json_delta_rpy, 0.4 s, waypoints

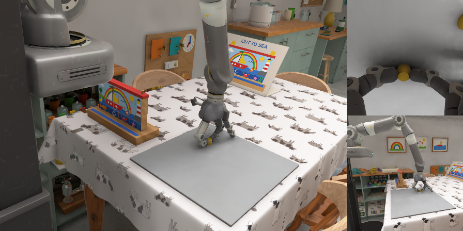R 612 -67 18, 0 0 -100, 100 -1 0, 17, tips 0 -24 156, 30 118 163, 0 17 158, -30 117 164. Base. Camera -275 -646 612, 68 59 -43, 68 -73 8

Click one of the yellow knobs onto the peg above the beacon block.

{"arm": {"position": {"x": 0.1, "y": 0.0, "z": 0.1}, "grip": 0.01, "thumb": {"thumb_x": 0.0, "thumb_y": 15.6, "thumb_z": -6.6}, "index": {"index_x": 0.0, "index_y": -12.9, "index_z": 8.5}, "middle": {"middle_x": 0.0, "middle_y": -23.0, "middle_z": -13.0}, "ring": {"ring_x": 0.0, "ring_y": -8.2, "ring_z": 5.4}}, "base": {"forward": 0.0, "left": 0.1, "turn_left": 0.0}}
